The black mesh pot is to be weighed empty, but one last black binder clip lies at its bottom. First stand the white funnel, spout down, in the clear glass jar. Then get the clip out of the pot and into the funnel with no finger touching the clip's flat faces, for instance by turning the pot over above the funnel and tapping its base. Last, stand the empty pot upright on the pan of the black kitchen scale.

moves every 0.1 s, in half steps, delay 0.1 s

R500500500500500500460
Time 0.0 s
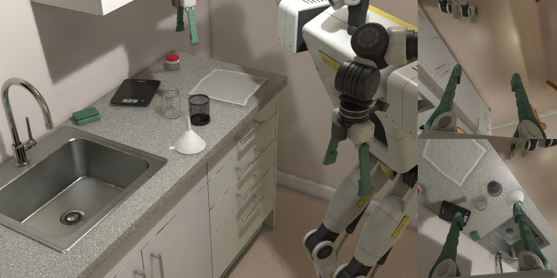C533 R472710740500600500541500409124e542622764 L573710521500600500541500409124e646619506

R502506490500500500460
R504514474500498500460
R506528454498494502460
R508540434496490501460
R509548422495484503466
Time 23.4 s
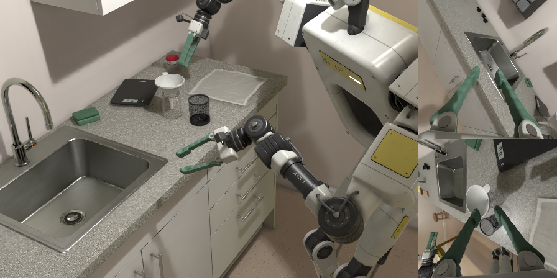C533 R465747760456577454515557581036e556635781 L468751600409542503480451585039e574747526

R523498497508482530540
R528504492510484531540
R533512489510486531540
R538518484512486531540
R541524480512486531540
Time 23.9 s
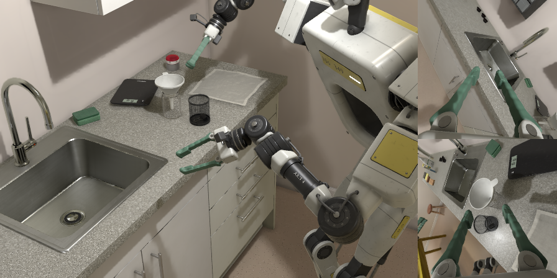C533 R472748758442566453486549586082e565636784 L469751600409542503480451585039e574747526

R546530477512486529535
R549536474514486530500
R549542472516488532500
R550546470516488530500
R548548467516490530500
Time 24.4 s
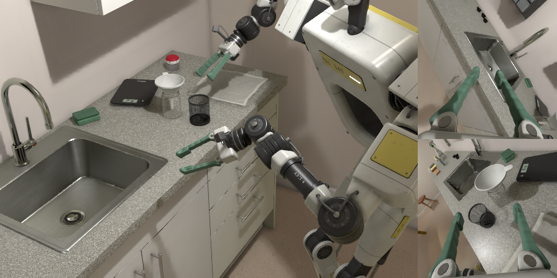C533 R486757751430554453463529589124e569644789 L469751600409542503480451585039e574747526

R542550466516490530500
R532550466516490528500
R523548468517492526500
R508538471512496521500
R495528476506498511500e456558505
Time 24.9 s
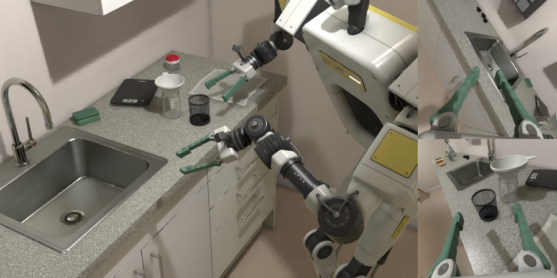C533 R495770742421541455452503588124e563666797 L469751600409542503480451585039e574747526

R493516486503498505500e469528499
hold
hold
hold
R486508491500504500500e478516497
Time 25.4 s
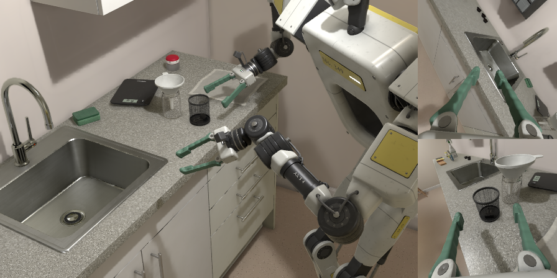C533 R494773739420538455451500587124e557674798 L469751600409542503480451585039e574747526

R468518479500508500500e456532495
R448528468500510500500e441550489
R434532465498510502500
R441528471500508502500
R457516480500504500460
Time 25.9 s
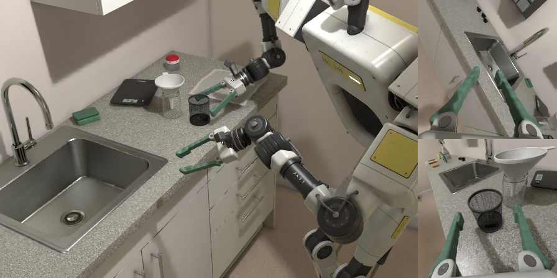C533 R481779732416537460457500590124e546684796 L468751600409542503480451585039e574747526

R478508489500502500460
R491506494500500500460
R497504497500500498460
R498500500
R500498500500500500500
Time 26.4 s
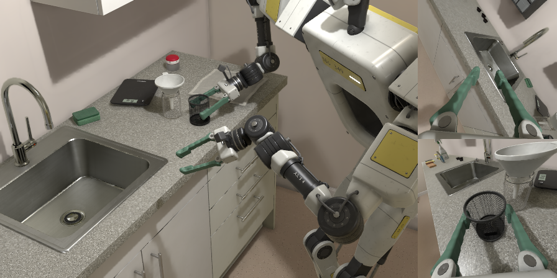C533 R476781730416538461458500591080e542688795 L468751600409542503480451585039e574747526

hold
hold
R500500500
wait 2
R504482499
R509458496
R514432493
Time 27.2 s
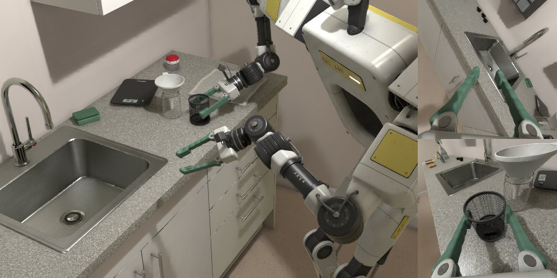C533 R477780730416538461458500591078e543687795 L468751600409542503480451585039e574747526

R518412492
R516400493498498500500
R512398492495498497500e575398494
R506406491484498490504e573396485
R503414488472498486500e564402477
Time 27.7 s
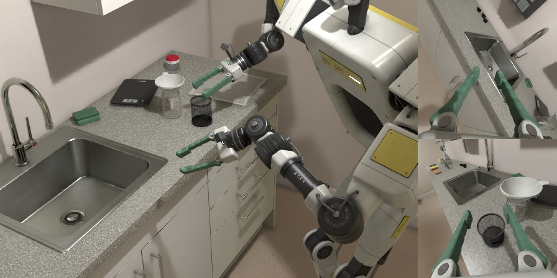C533 R480756728416538461458502591080e559664796 L469751600409542503480451585039e574747526

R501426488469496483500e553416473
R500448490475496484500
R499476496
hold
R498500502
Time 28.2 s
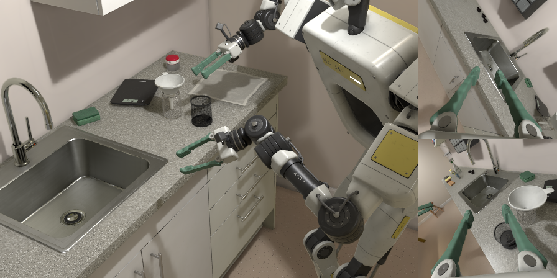C533 R481739725422539451459526587074e571645790 L469751600409542503480451585039e574747526

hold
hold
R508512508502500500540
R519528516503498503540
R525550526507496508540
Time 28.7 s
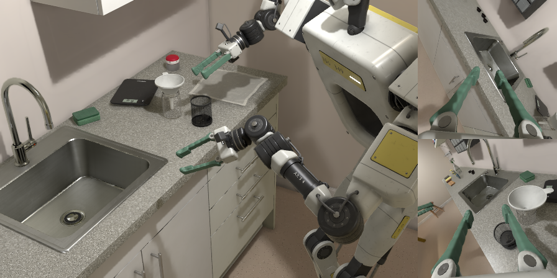C533 R481740726422539451458526587074e571646790 L469751600409542503480451585039e574747526

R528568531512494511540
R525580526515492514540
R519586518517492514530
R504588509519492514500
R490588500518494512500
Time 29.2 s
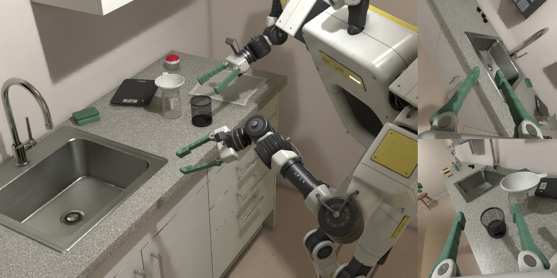C533 R488759733421537451451511587122e564662796 L469751600409542503480451585039e574747526

R474582488511496506500
R464572478503500503500
R466550478
R471528481500502498460
R482512488500500498460
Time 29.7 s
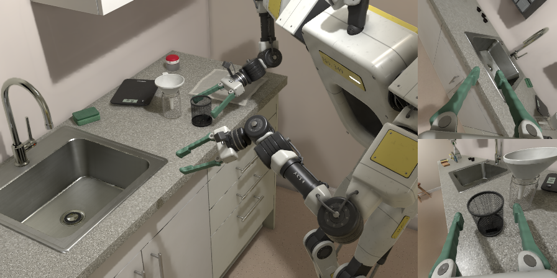C533 R481780730420535451448500585124e547685796 L468751600409542503480451585039e574747526

R491504494502500500460
R497502497502500500460
hold
hold
hold
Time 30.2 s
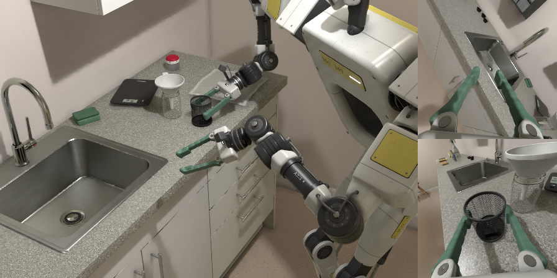C533 R479781728421536451447500585078e545687796 L468751600409542503480451585039e574747526

hold
hold
R502480500
R504458499
R507430497
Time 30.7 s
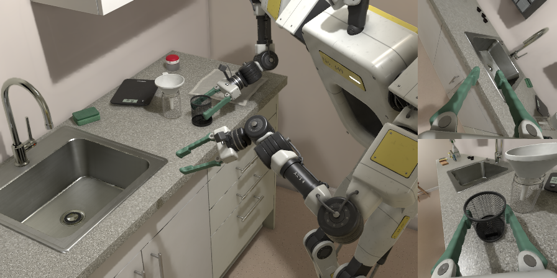C533 R479780728420536451448500585077e546685796 L468751600409542503480451585039e574747526

R507410495498500500500
R505398495496500499500
R505398495495500497500
R504404493484498490500
R502412490475498484500
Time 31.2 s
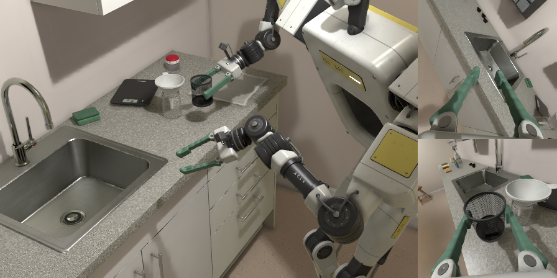C533 R480756727421537451448502586077e563663796 L469751600409542503480451585039e574747526

R500426490472498480500
R496436489470500479500
R492446490470500479500
R490456492470500479500
R487466493470500479500
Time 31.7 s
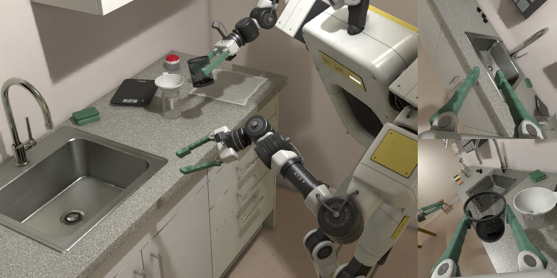C533 R480736724428536441451534580077e573645790 L469751600409542503480451585039e574747526

R485476495470500479500
R480486496471500481500
R480494496473500482500
R484498497479500485500
R490500500486500491500
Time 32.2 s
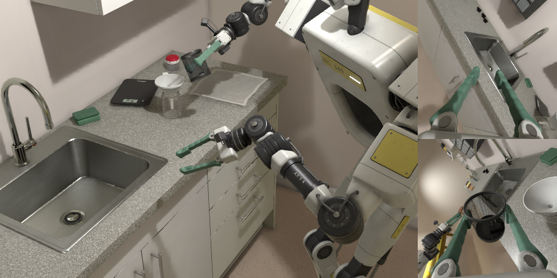C533 R475730722435532431461564566077e571646790 L469751600409542503480451585039e574747526

R494500499493502494500
hold
R502498500500500500500
hold
R500500500
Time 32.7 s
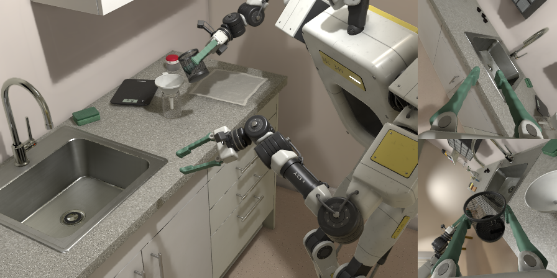C533 R474730722436530429464570562077e570648791 L469751600409542503480451585039e574747526

R498500500
R496500499495500497500
R492500498490500492500
R486500499483500486500
R480502500475500482500
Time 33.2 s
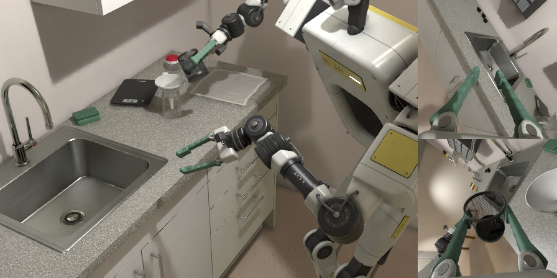C533 R473730722437529428466573559077e569649792 L469751600409542503480451585039e574747526

R477506501471500481500
R477510503472500480500
R479510504472500480500
R481508504472500480500
R483508504472502480500
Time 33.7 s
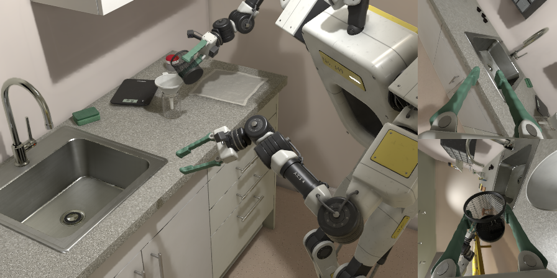C533 R467732722442520421481591537077e563659795 L468751600409542503480451585039e574747526

R484510507472502480500
R486510507472500480500
R488510508472500480500
R488508508472500480500
R490506508472500480500
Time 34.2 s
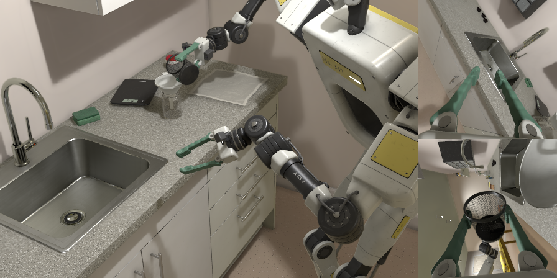C533 R463735724445509417501599510077e557671797 L468751600409542503480451585039e574747526

R492504510472500480500
R492504510472500480500
R492504510472500480500
R491504512472502480500
R491502514472500480500
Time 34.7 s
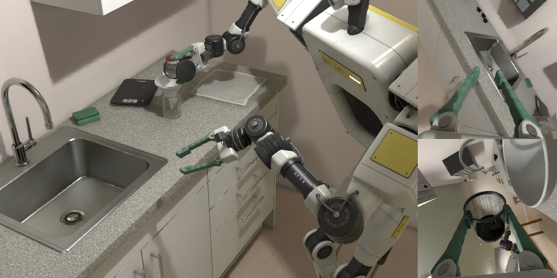C533 R460736727446497416521596483077e551680797 L469751600409542503480451585039e574747526

R491500512471500481500
R489500512471500481500
R489500512473500482500
R492500508481500486500
R497498505488502491500
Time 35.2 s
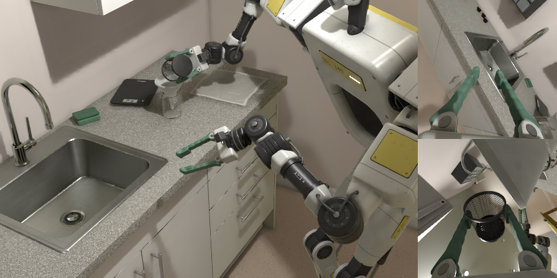C533 R458737731444485418538583459077e544688795 L468751600409542503480451585039e574747526

R499498504
R500500500498500500500
hold
hold
R494486507503500503500
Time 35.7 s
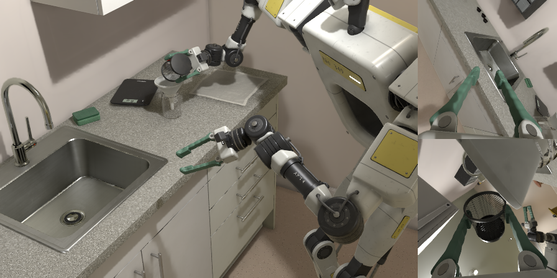C533 R457737732443482420541579454077e542690795 L469751600409542503480451585039e574747526

R488474516511502506500
R483472523520502512500e534476512
R478474528525504518500e530480511
R472480535528504520500e521482507
R467486538530504521500e516484503
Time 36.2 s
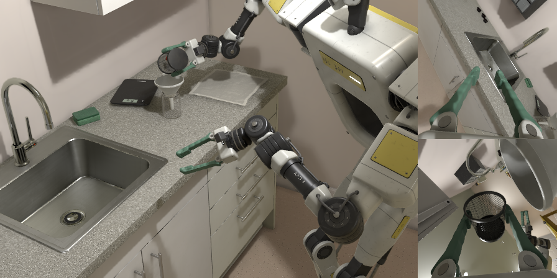C533 R453731736443488419532588464077e548686797 L469751600409542503480451585039e574747526

R466494542530504521500
R466498544530504521500
R463502547531506519500
R461506547531506519500
R461510549531504519500
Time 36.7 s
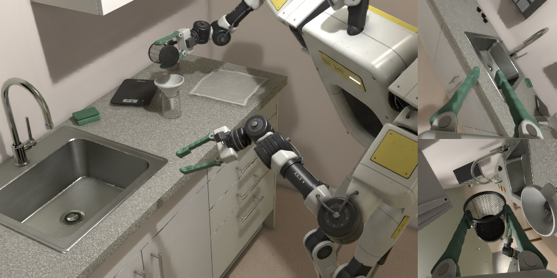C533 R444730748442501419513599491077e549683797 L469751600409542503480451585039e574747526

R459512548531504519500
R459516548533506519500
R461520549533506519500
R461524547531506519500
R461526547531504519500
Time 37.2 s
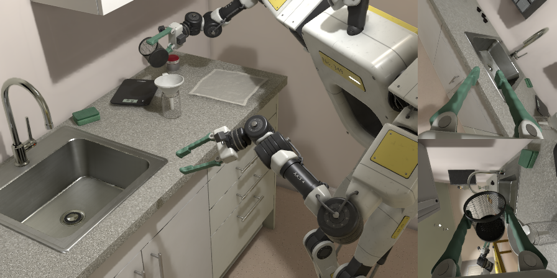C533 R433734762438514423494597522077e544684795 L468751600409542503480451585039e574747526

R463528547531504519500
R464530545531506519500
R466530542533506517500
R469532540533506517500
R471532541533506517500
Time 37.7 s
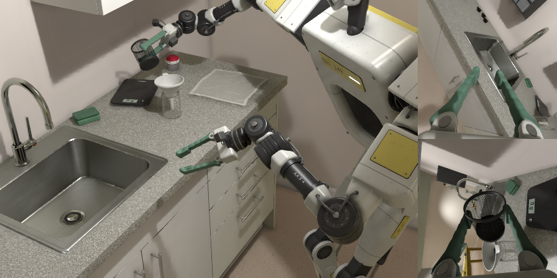C533 R423742774432525431479584551077e538688793 L468751600409542503480451585039e574747526

R472534537533504517500
R472536533533504517500
R475536531531506517500
R477534530532506515500
R480534526533504515500
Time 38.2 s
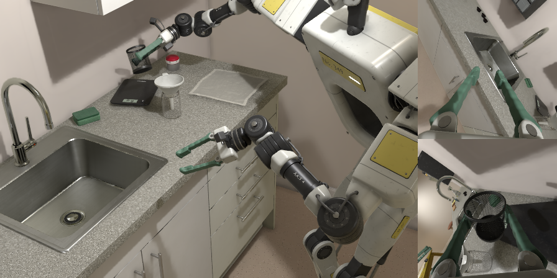C533 R415751784424532443470559574077e535692792 L468751600409542503480451585039e574747526

R482536525533504515500
R485536521533506515500
R486534517533506515500
R488532516533504515500
R491532512533504515500
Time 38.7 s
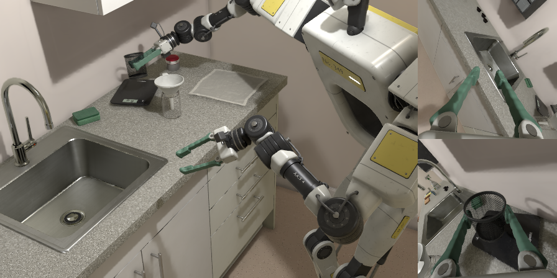C533 R410761791417537458467528590077e534693791 L468751600409542503480451585039e574747526

R492536510532504513500
R494542509525502509500
R494546507513502507500
R497540503505502503500
R500528502
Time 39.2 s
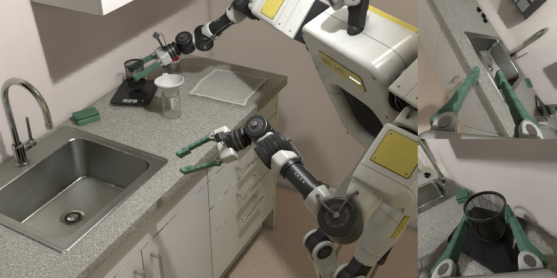C533 R408772794412536469467501594077e531699789 L469751600409542503480451585039e574747526

R500514500
R502508500
hold
R500502500
hold
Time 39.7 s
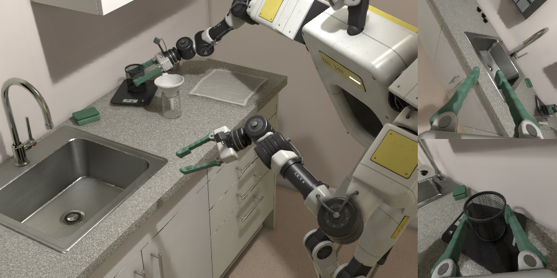C533 R408777794412536470468500595077e530702788 L469751600409542503480451585039e574747526

hold
R500500500500500500518
hold
hold
hold
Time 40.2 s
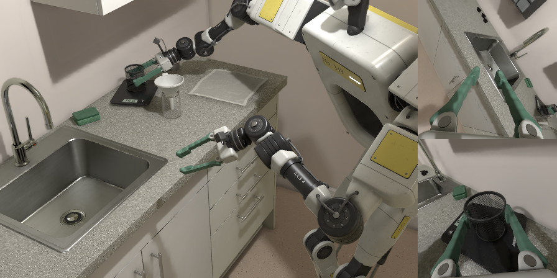C533 R408777794412536470468500595085e530702788 L469751600409542503480451585039e574747526

R502498500500500500524
R513494505
R528486510
R550474517
R567460523
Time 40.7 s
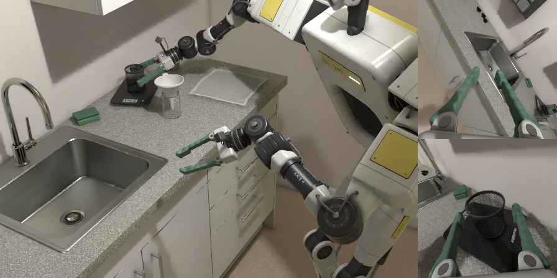C533 R411775795412536470468500595120e532699789 L468751600409542503480451585039e574747526

R573448524e542428522
R569442523e547430518
R563438522
R555438520
R538448514
